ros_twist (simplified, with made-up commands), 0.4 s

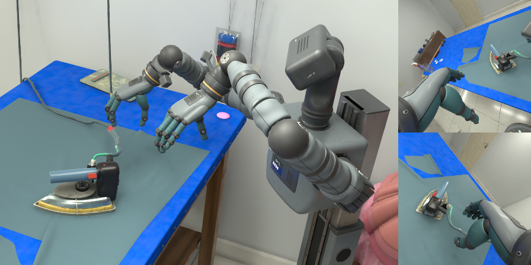R 421 -337 193, 3 3 -100, 95 -31 2, 62, tips 15 10 124, 21 86 125, 4 88 125, -12 88 122, -27 90 109. L 376 -75 289, 0 0 -100, -100 0 0, 96, tips 15 12 123, 21 -106 124, 4 -106 125, -13 -107 122, -28 -104 102. Camera 893 1024 1067, -39 -76 -53, -91 40 9

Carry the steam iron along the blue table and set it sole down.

right_twist: {linear: {x: 0.168, y: 0.079, z: -0.014}, angular: {x: 0.11, y: -0.15, z: -1.34}}
right_gripper: {position: 0.066}
right_thumb: {thumb_x: 0.000, thumb_y: 0.000, thumb_z: 0.000}
right_index: {index_x: 0.000, index_y: 0.000, index_z: 0.000}
right_middle: {middle_x: 0.000, middle_y: 0.000, middle_z: 0.000}
right_ring: {ring_x: 0.000, ring_y: 0.000, ring_z: 0.000}
right_little: {little_x: 0.000, little_y: 0.000, little_z: 0.000}
left_twist: {linear: {x: 0.001, y: 0.001, z: 0.000}, angular: {x: 0.00, y: 0.00, z: 0.00}}
left_gripper: {position: 0.096}
left_thumb: {thumb_x: 0.000, thumb_y: 0.000, thumb_z: 0.000}
left_index: {index_x: 0.000, index_y: 0.000, index_z: 0.000}
left_middle: {middle_x: 0.000, middle_y: 0.000, middle_z: 0.000}
left_ring: {ring_x: 0.000, ring_y: 0.000, ring_z: 0.000}
left_little: {little_x: 0.000, little_y: 0.000, little_z: 0.000}
